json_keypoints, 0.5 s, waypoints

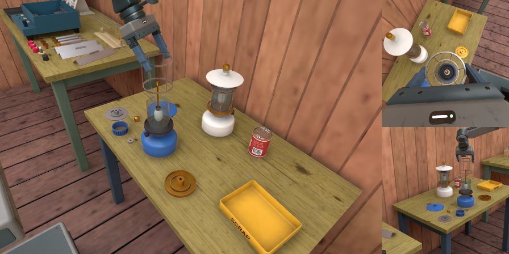R 637 0 343, 22 -49 -84, -90 -43 1, 94. Base. Camera 257 -586 661, 52 58 -63, 77 -64 5
{"arm": {"points": [610.0, 58.5, 444.4, 688.2, 24.6, 342.6, 585.5, -24.6, 343.7]}, "base": [0.0, 0.0, 0.000]}

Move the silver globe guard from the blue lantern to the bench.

{"arm": {"points": [631.2, -1.0, 479.1, 706.3, -40.2, 377.9, 604.6, -82.1, 378.4]}}
